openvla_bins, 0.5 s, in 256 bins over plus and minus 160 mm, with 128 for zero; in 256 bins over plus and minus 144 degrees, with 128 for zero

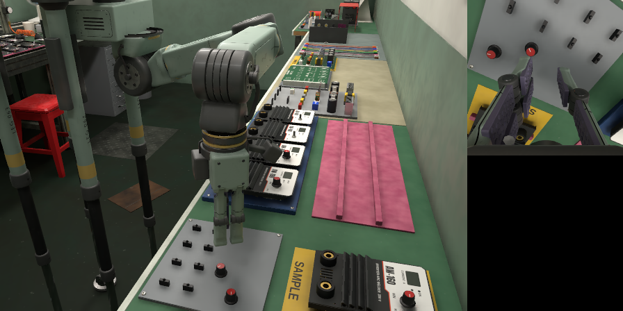R -13 114 620, 0 89 46, -23 -44 87, 28. Base. Camera 1264, 0 -89 -45

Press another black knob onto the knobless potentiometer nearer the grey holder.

122 155 125 128 128 128 60 128 128 128
